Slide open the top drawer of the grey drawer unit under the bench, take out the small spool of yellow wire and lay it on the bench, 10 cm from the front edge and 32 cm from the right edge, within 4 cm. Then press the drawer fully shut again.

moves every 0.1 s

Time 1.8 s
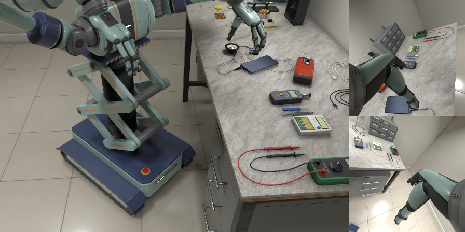C541 R465608433500600500578500437096t515488623i521606624m504606625r487607622e363577458 L563626498501600500423501564096t515512623i521394624m504394625r487393622e559610589

R499500501 L499499501
R494509500499498498500t500503501i500497501m500496500r500496500
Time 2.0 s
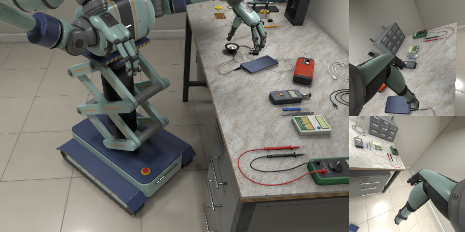C541 R465608433500600500578500437096t515488623i521606624m504606625r487607622e363577458 L563626498501600500423501564096t515512623i521394624m504394625r487393622e559610589

R487523499498495495500t500507501i500493501m500493500r500493500
R481537498498494493500t500510501i500490501m500490500r500490500
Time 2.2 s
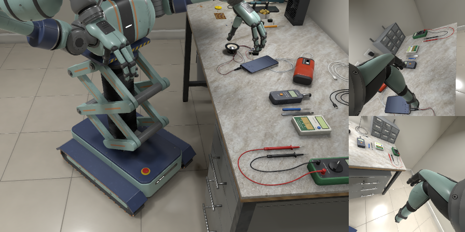C541 R462615433505600498580495441093t515493624i521600626m504601625r488601622e359583455 L563626498501600500423501564096t515512623i521394624m504394625r487393622e559610589

R478546498498493492500t500511500i500490500m500489500r500490500
R483542500499493493500t500510500i500490500m500489500r500489500
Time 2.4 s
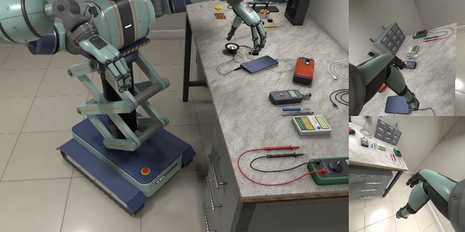C541 R458625432511599497583489445079t515500624i521593625m504594625r488595622e352598450 L563626498501600500423501564096t515512623i521394624m504394625r487393622e559610589

R490532501499495495500t500511500i500490500m500489500r500489500
R492525501499497497500t500511500i500489500m500489500r500489500
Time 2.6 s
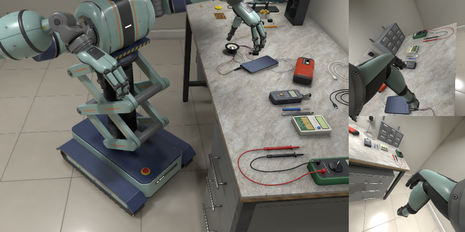C541 R457631432515599496584485448066t515506624i521587626m504587625r488588622e350612446 L563626498501600500423501564096t515512623i521394624m504394625r487393622e559610589

R494523502499497498500t500512500i500489500m500489500r500489500
R497524503499496497500t500511500i500489500m500489500r500489500e514553485 Le500503494
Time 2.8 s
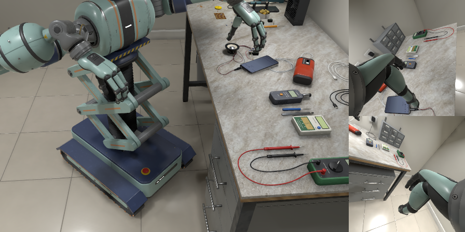C541 R457635432517598495585483450052t515513624i521580626m504580625r488581622e352626441 L563626498501600500423501564096t515512623i521394624m504394625r487393622e559610589

R501534502499494495500t500510500i500490500m500489500r500489500e514563492
R506546502498493493500t500504500i500495500m500495500r500495500e511569503 L499500501
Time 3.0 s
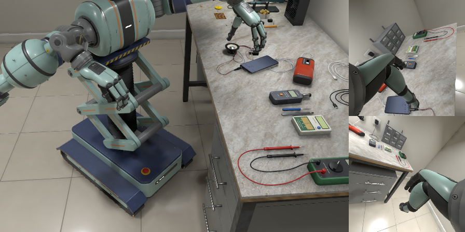C541 R459644432522597496586479454040t515519624i521574626m504574625r488574622e356643439 L563626498501600500423501564096t515512623i521394624m504394625r487393622e559610589

R513546504497491491500t500502500i500496500m500496500r500496500
R518542505497489489500t500503500
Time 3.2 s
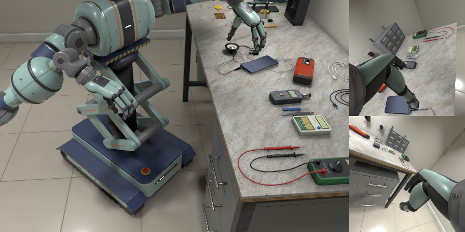C541 R463653433529595495587471461038t515520624i521572626m504572625r488573622e358659442 L563626498501600500423501564096t515512623i521394624m504394625r487393622e559610589

R524539506496489489500t500505499i500496499m500498499
R529538506496489489500t500499500i500499500m500499500
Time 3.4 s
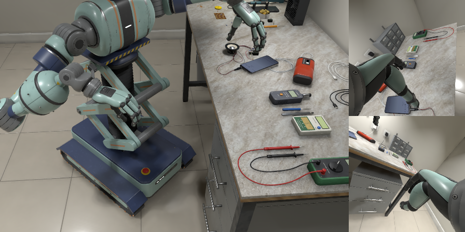C541 R469662434538593495588463469033t515523624i521570625m504571625r488572622e359669447 L563626498501600500423501564096t515512623i521394624m504394625r487393622e559610589

R532537506497490490500t500501500
R534538507498492491500
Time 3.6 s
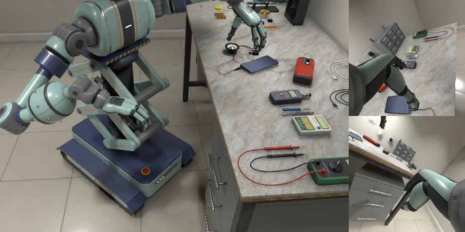C541 R477670435544590496587456476034t515522624i521571625m504571625r488572622e361676450 L563626498501600500423501564096t515512623i521394624m504394625r487393622e559610589

R535538506498493492500t500501500i500501500
R536539506498493492500
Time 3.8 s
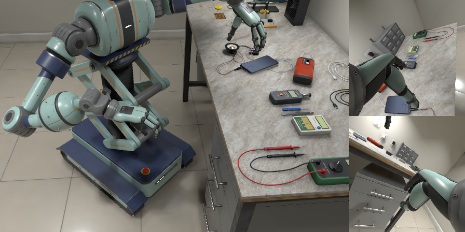C541 R485678436550587497585451482034t515522624i521571625m504571625r488572622e365682452 L563626498501600500423501564096t515512623i521394624m504394625r487393622e559610589

R536539506498492492500
R536538506497492491500
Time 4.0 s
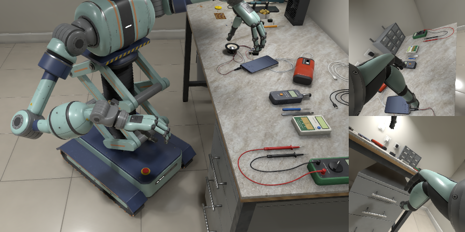C541 R493686437555584499583445488034t515522624i521571625m504571625r488572622e369688454 L563626498501600500423501564096t515512623i521394624m504394625r487393622e559610589

R536537506497493491500e531524509
R535537506498492492500e534523510
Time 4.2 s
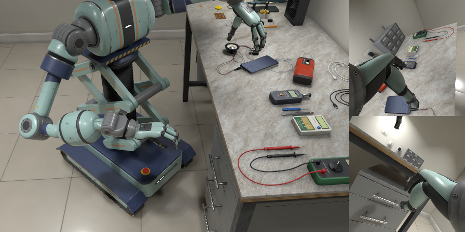C541 R501694439560580501580440494034t515522624i521571625m504571625r488572622e374693457 L563626498501600500423501564096t515512623i521394624m504394625r487393622e559610589

R530532505498491491500e529516505
R522524504497490490500e522508500
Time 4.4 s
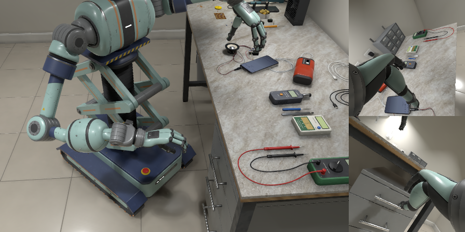C541 R508701440565575504576434500034t515522624i521572625m504571625r488572622e379696459 L563626498501600500423501564096t515512623i521394624m504394625r487393622e559610589

R521523503497492491500e525509501
R528529504498496494500e535515507
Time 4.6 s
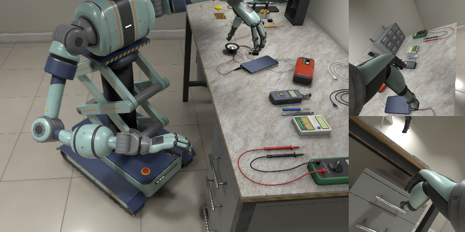C541 R513706440570571506571430505034t515522624i521572625m504571625r488572622e383698459 L563626498501600500423501564096t515512623i521394624m504394625r487393622e559610589

R533534505e543519512
R535534505
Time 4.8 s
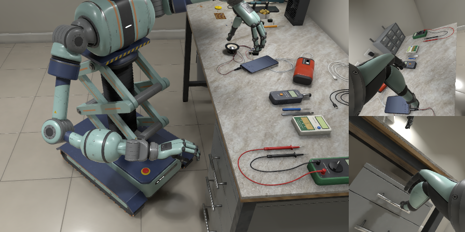C541 R519712441571571507570429506034t515522624i521572625m504571625r488572622e390702461 L563626498501600500423501564096t515512623i521394624m504394625r487393622e559610589

R531531505499500500500
R524525504
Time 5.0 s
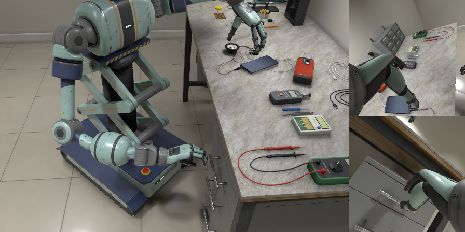C541 R528721442571570506570429506034t515522624i521572625m504571625r488572622e398705465 L563626498501600500423501564096t515512623i521394624m504394625r487393622e559610589

R516516503
R507507502
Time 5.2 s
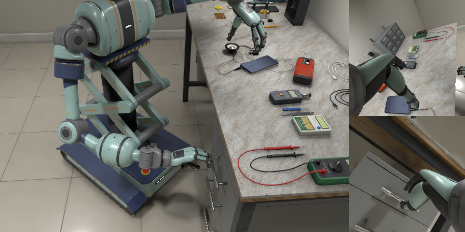C541 R531724442571570506570429506034t515522624i521572625m504571625r488572622e403706467 L563626498501600500423501564096t515512623i521394624m504394625r487393622e559610589

hold
hold
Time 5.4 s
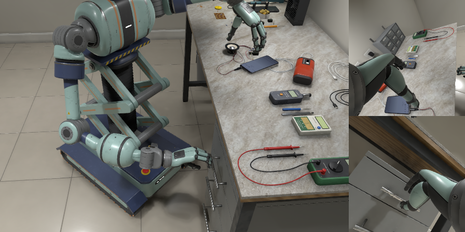C541 R531724442571570506570429506034t515522624i521572625m504571625r488572622e404706467 L563626498501600500423501564096t515512623i521394624m504394625r487393622e559610589

hold
hold
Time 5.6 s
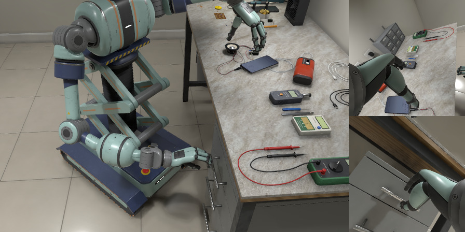C541 R531724442571571506570429506034t515522624i521572625m504571625r488572622e404706467 L563626498501600500423501564096t515512623i521394624m504394625r487393622e559610589

R499498501
R498497501
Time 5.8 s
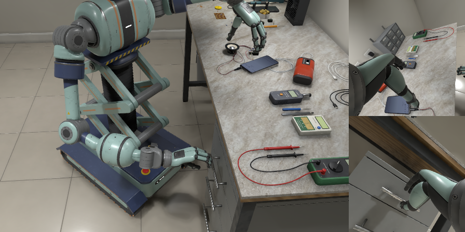C541 R531724442571571506570429506034t515522624i521572625m504571625r488572622e404706467 L563626498501600500423501564096t515512623i521394624m504394625r487393622e559610589

hold
hold
